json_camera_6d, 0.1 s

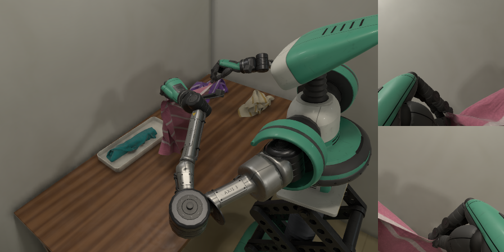R 109 -202 1307, -56 63 54, -71 -70 8, 0, tips 15 45 125, 26 47 125, 6 49 126, -10 43 56, -22 42 51. L -65 -109 1078, -33 26 91, 42 90 -10, 0, tips 13 -35 125, 25 -47 125, 7 -47 125, -10 -43 56, -22 -42 51. Base. Camera 1708, -4 -78 -62
{"right": {"position": [0.109, -0.202, 1.307], "rotation": [-0.428, 0.345, -0.835, -0.711, -0.699, 0.075], "gripper": 0.000, "thumb": [0.015, 0.045, 0.125], "index": [0.026, 0.047, 0.125], "middle": [0.006, 0.049, 0.126], "ring": [-0.010, 0.043, 0.056], "little": [-0.022, 0.042, 0.051]}, "left": {"position": [-0.065, -0.109, 1.078], "rotation": [0.844, -0.352, 0.406, 0.423, 0.901, -0.099], "gripper": 0.000, "thumb": [0.013, -0.035, 0.125], "index": [0.025, -0.047, 0.125], "middle": [0.007, -0.047, 0.125], "ring": [-0.010, -0.043, 0.056], "little": [-0.022, -0.042, 0.051]}, "base": [0.000, 0.000, 0.000]}

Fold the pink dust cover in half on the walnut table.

{"right": {"position": [0.104, -0.222, 1.294], "rotation": [-0.424, 0.461, -0.779, -0.715, -0.699, -0.025], "gripper": 0.000, "thumb": [0.019, 0.076, 0.110], "index": [0.019, 0.035, 0.119], "middle": [0.005, 0.034, 0.117], "ring": [-0.010, 0.042, 0.056], "little": [-0.021, 0.041, 0.051]}, "left": {"position": [-0.068, -0.096, 1.081], "rotation": [0.824, -0.369, 0.429, 0.448, 0.889, -0.097], "gripper": 0.000, "thumb": [0.018, -0.067, 0.111], "index": [0.019, -0.034, 0.118], "middle": [0.004, -0.034, 0.117], "ring": [-0.010, -0.043, 0.056], "little": [-0.021, -0.041, 0.052]}, "base": [0.000, 0.000, 0.000]}
